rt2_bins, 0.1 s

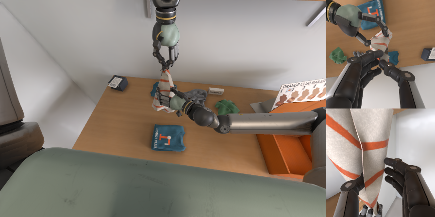R 487 61 1153, 60 79 -14, -79 61 1, 16, tips 0 -17 145, 23 16 147, 0 16 147, -23 16 147. L 524 51 1284, 0 0 -100, 26 97 0, 0, tips 0 5 143, 23 -3 145, 0 -11 147, -23 -4 145. Base. Head 7 57. Camera 124 8 1565, 53 7 -84, 13 -99 0

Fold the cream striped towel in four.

0 128 128 124 128 128 128 225 128 128 128 128 128 128 128 128 128 128 128 128 128 128 128 128 128 128 254 128 128 128 128 128 128 128 128 128 128 128 128 128 128 128 128 128
